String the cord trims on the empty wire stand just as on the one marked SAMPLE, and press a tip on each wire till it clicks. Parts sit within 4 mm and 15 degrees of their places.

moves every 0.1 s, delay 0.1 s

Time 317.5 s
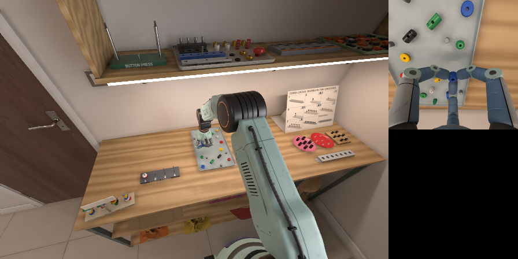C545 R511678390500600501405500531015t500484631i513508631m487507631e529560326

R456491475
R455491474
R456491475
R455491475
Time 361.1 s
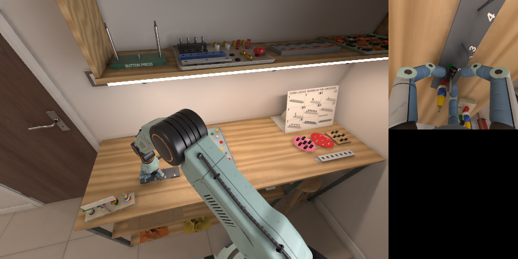C545 R444684347499600500508500400031t500476632i520512633m480512632e490561305

R504470502
R510463505500501500500
R526473512500507500500
R541489520499514500500
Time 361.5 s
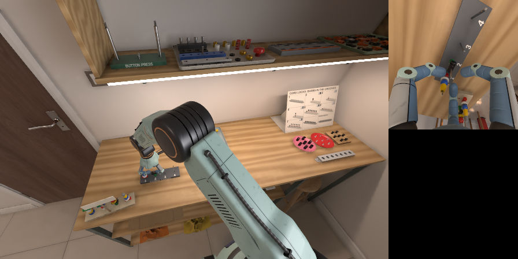C545 R446673348499600500507500400031t500476632i520512633m480512632e495553303

R548498524499520500500
R550501525500525499500
R550503524500528499500
R549504523500530499500
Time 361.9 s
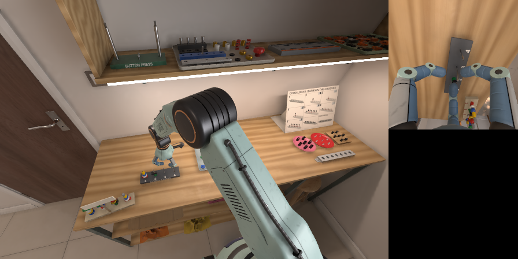C545 R463670356499600500484500401031t500476632i520512633m480512632e505548307

R549505524500532499500
R550506524500534499500
R549506524500534500500
R549506524500535500500
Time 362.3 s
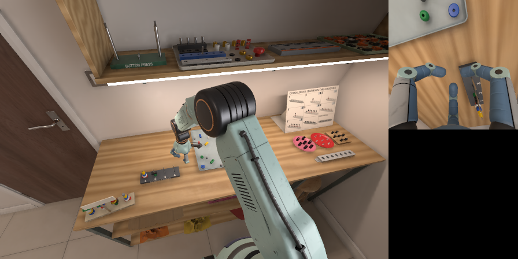C545 R487673367499600500436500423031t500476632i520512633m480512632e516548313

R549507523500535499500
R550507524500535499500
R550507524500534499500
R549507523500532500500
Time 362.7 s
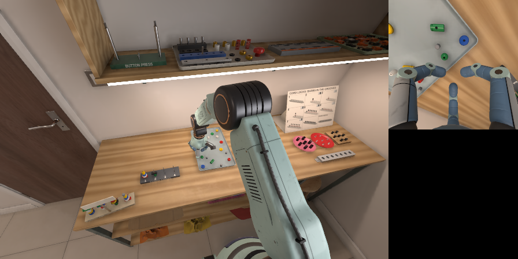C545 R509675378499600500406499466031t500476632i520512633m480512632e527550320

R548506523500529500500
R549507524500527499500
R547506523500523499500
R542506520500518500500
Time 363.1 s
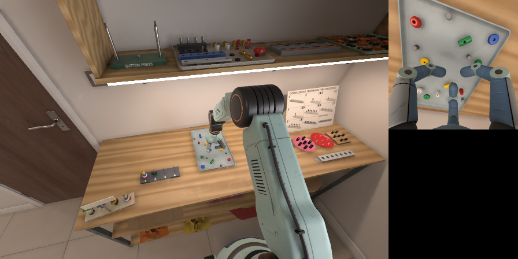C545 R530678388499600500401499511031t500476632i520512633m480512632e539556325

R531504515500512500500
R520503510501507499500
R508501504501503499500
hold
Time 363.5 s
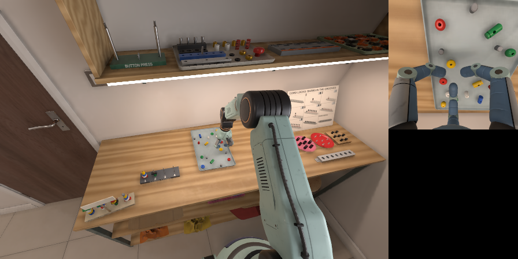C545 R544680394499600500405500530031t500476632i520512633m480512632e546560329

R500500500
hold
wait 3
R500504500
R500509500
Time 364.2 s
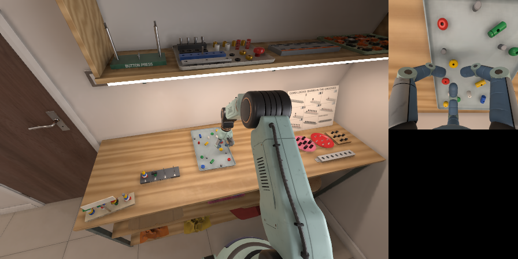C545 R545680394500600500405500531031t500476632i520512633m480512632e546561329

R500515500
R499518500
R499519499
R500516500
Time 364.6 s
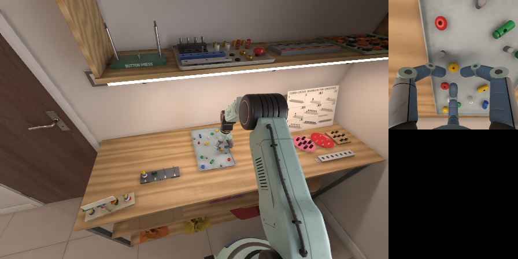C545 R545686394500600500405500531031t500476632i520512633m480512632e546564330

R500513500
R500510500
hold
hold
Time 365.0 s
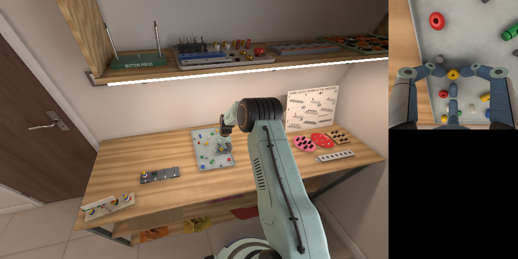C545 R545691394500600500405500531031t500476632i520512633m480512632e546568332

R500500500
hold
Rt500505500i496498500m504498500
hold
Rt500505500i496498500m504498500
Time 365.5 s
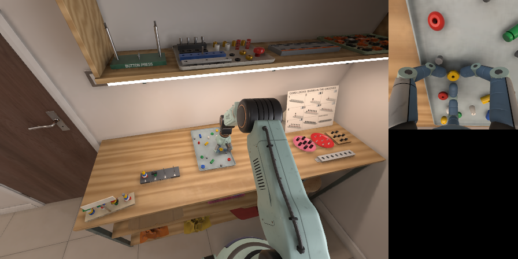C545 R545693394500600500405500531030t500477632i520511633m480512632e546569332

Rt500503500i496498500m504498500
Rt500503500i496497500m504498500
Rt500503500i496497500m504497500
Rt500499500i499499499m500499500
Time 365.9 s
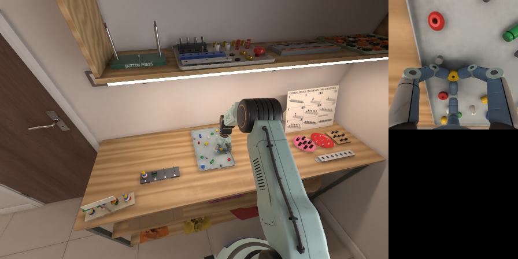C545 R545692394500600500405500531019t500483633i515509633m485509632e546569332

Rt500501498i496498497m503498497
Rt500502497i495498496m504498496
Rt500503498i496498497m504498497
Rm505498497
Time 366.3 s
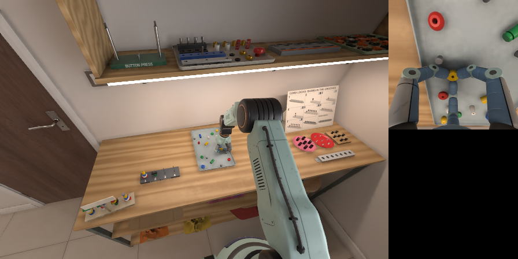C545 R545692394500600500405500531018t500482632i514508632m485508632e546569332

Rt500504498i495498497m506497497
hold
R500499500i494497497
R500494500
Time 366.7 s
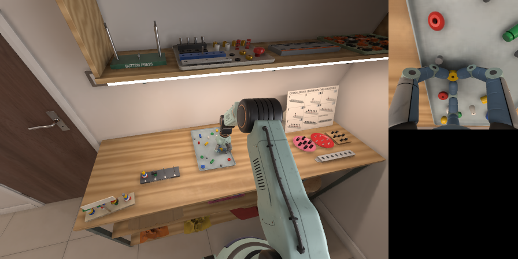C545 R545692394500600500405500531018t500482632i514508632m485509632e546569332

R499487499
R490478495
R478473490
R466478484
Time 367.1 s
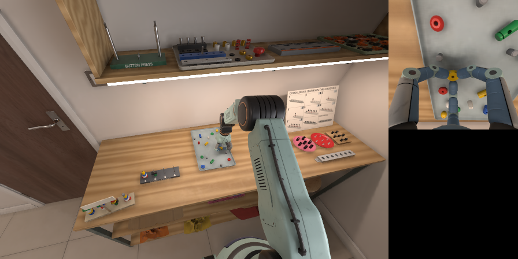C545 R543687393500600501405500531018t500482632i514508633m485509632e545564330

R456486480499500500500
R452490478
R452491477
R454491478
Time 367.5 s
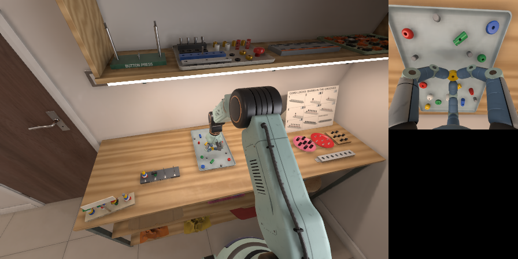C545 R525680386500600500405500531018t500482632i514508633m485509632e536555325

R453491478
R453491478
R453491478
R453491478
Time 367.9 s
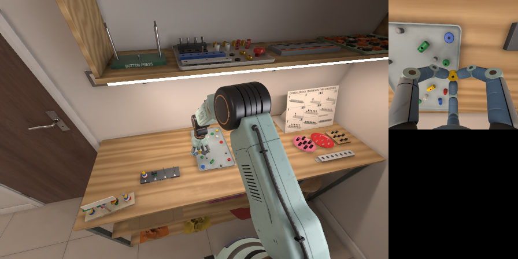C545 R505676376500600500405500531018t500482632i514508633m485509632e525551319

R452491477m506496495
R453492478
R452493478
R453495478t500503499i495498497m505497497
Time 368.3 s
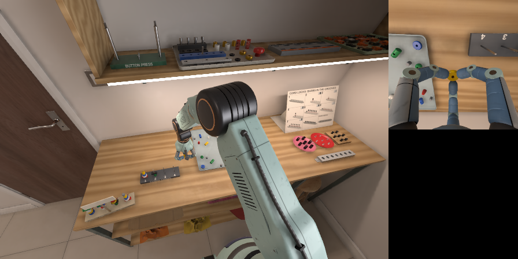C545 R484672367500600500405500531018t500482632i514508633m485508632e514548313

R453497478t500502499i496498497m504498497
R452499478
R453500478
R455499479i497499498
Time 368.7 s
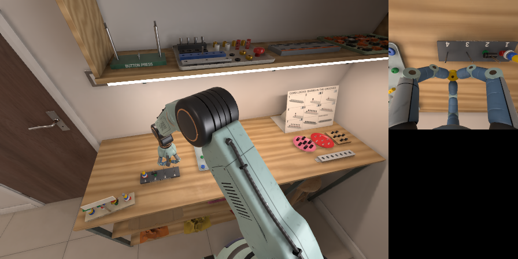C545 R463670357500600500405500531018t500482632i514508632m485508632e504549307

R460499482
R471500486
R482500491
R492499496
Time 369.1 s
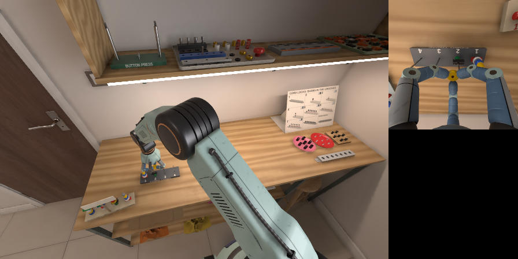C545 R447670349500600500405500531018t500482632i514508632m485508632e495553303

R498500499
hold
hold
hold
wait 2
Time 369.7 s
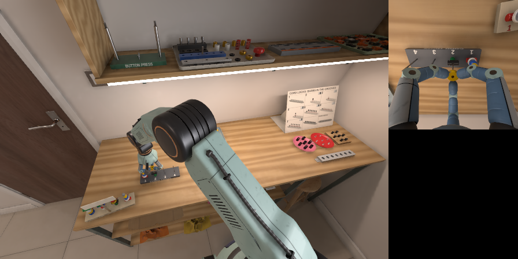C545 R444670348500600500405500531018t500482632i514508632m485508632e494553302

R500501500
R500502500499500500500
R500503500498500499500
R500504501497500499500
R499505501497500500500
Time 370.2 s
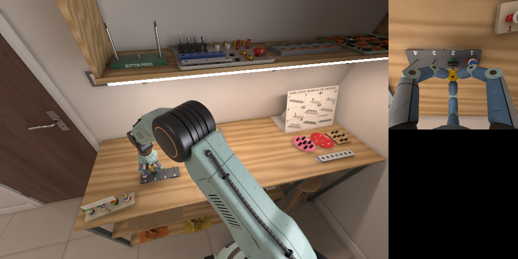C545 R444671348501600498405501531018t500482632i514508632m485508632e494554303

R500504500498500500500
R500504500
R500505500
R500505500
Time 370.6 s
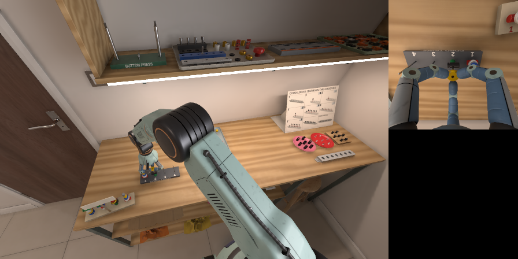C545 R444673348501600496405502531018t500482632i514508632m485508632e493556304

R500504500
R500503500
hold
hold
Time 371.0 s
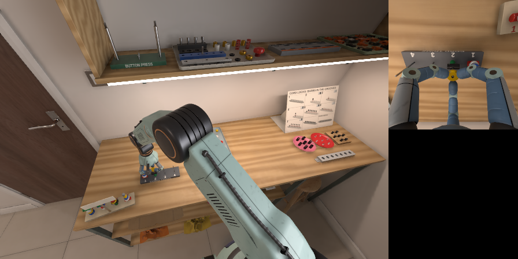C545 R444675348501600496405502531018t500482632i514508632m485508632e493557305

hold
R500506500
R500513500
R500516500
R500514500
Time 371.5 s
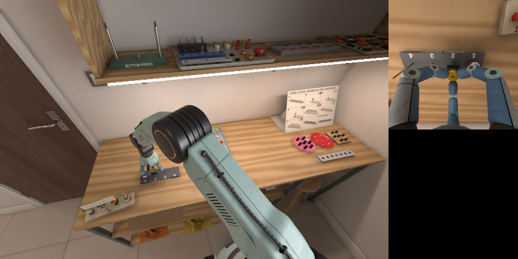C545 R444677349501600496405502531018t500482632i514508632m485508632e492559305

R500508500
hold
hold
Ri498499499m503498499
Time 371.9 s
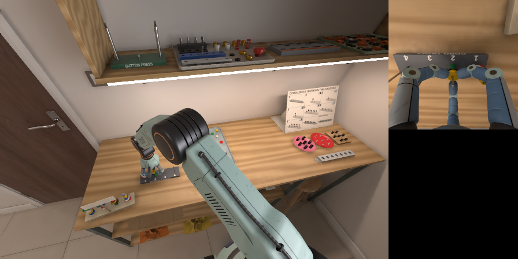C545 R444681349501600496405502531018t500482632i514508632m485508632e491561306

Rt500501500i499500500m501499500
Rt500499500i501501500m499501500
Rt500496500i503502500m497502500
Rt500495500i504502500m496502500
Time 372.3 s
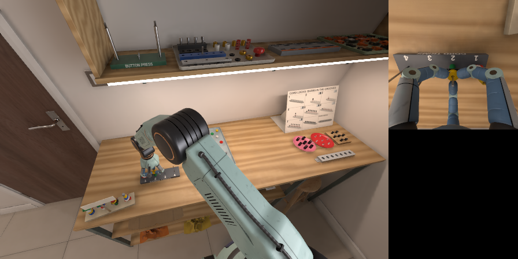C545 R444681348501600496405502531019t500482632i515508632m485509632e491561306

Rt500497500i504502500
Rm498501500
hold
Ri501501500
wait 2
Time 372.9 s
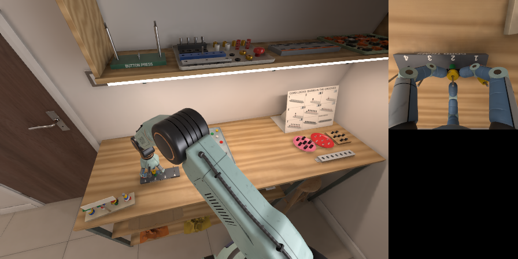C545 R444681348501600496405502531028t500478632i519511632m481511632e491561306

R500493500t500502499i498499499m502499499
R501485500t500504499i495497498m504498498
R509475502t500501500i499499500m501500500
R520471505500501500500t500502499i497498499m503498499
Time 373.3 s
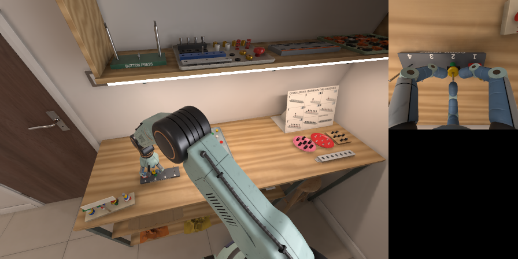C545 R445677348501600496405502531023t500480632i517510631m483510631e492559305

R535480509500503500500t500499501i501501501m499501502
R547494512500504499500
R552502513500505499500i502501501
R554503513501507500500
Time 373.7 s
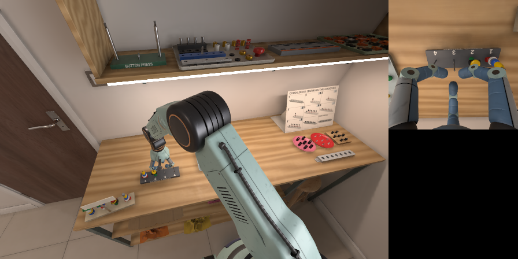C545 R458670352501600496406502534023t500480632i517510632m483510632e501550306

R553503512501507500500
R553503513501508499500
R553505513500508499500
R553506513500508499500
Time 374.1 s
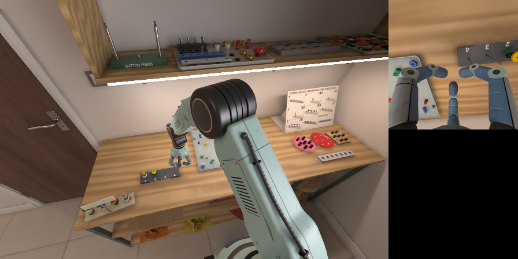C545 R484672358500600497411501545025t500480633i518510632m482510633e513545309

R553506513501509499500
R553506512501509499500
R553506512501509499500
R553506513501508500500
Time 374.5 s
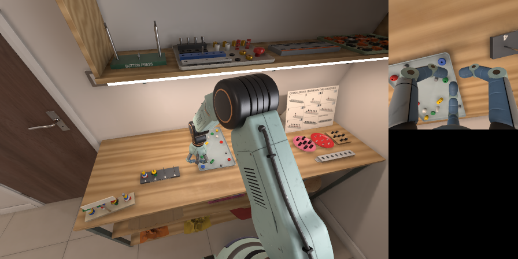C545 R507674363500600498417501556025t500480633i518510632m482510633e524543313

R553507513501508500500
R553507513501508499500
R552506513501507499500
R552506513501507499500
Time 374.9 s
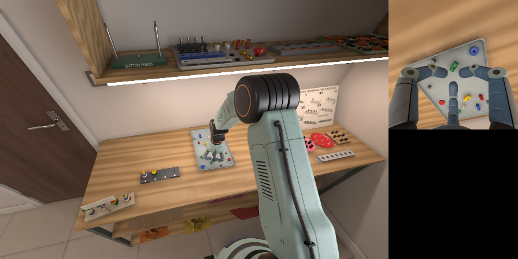C545 R528677368499600499424500565025t500480633i518510632m482510633e537544317

R549507512501506499500
R544506510501504500500
R533504508501503500500
R520502505
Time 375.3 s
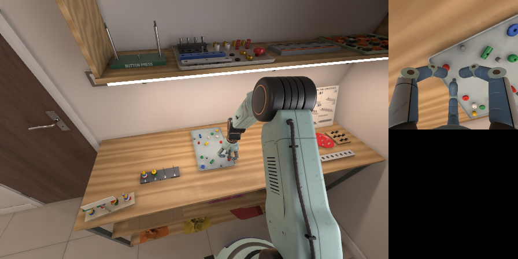C545 R551680373499600500430499572025t500480633i518510632m482510633e549547321

R509501502
R502500501500500499500
R500500500
hold
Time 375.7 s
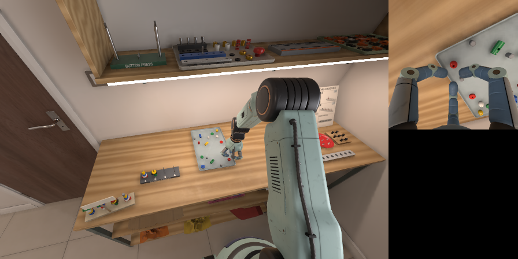C545 R554680374500600500431500572025t500480633i518510632m482510633e552548321

hold
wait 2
R499507500
R499515500
R499520500
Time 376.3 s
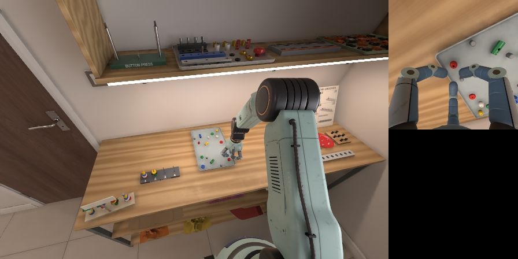C545 R554681374500600500431500572025t500480633i518510632m482510633e551549322

R500521500
R500519499
R500515499
R500508500
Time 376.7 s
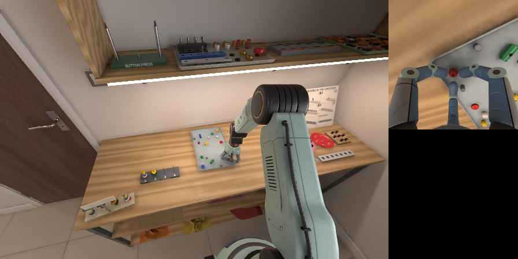C545 R554690374500600500431500572025t500480633i518510632m482510633e551555326

R500503500
hold
hold
Rt500505500i496498500m505497500
hold
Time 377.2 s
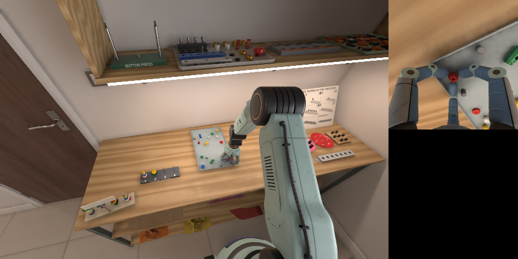C545 R554692374500600500431500572025t500480633i518510632m482510633e551556327

Rt500505500i496498500
Rt500504500i496498500
Rt500500499i498499499m503498498
Rt500502498i496497497m506496496
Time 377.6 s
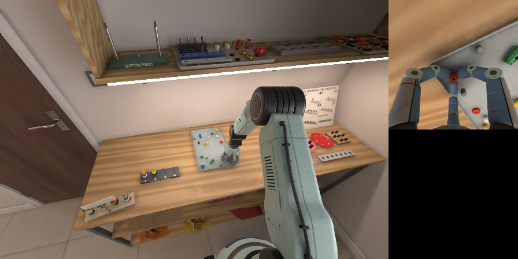C545 R554692374500600500431500572016t500485633i514508633m486508634e551556326

Rt500503497i494497496m507496495
Rt500503498i496498497m505497497
hold
Ri495498497
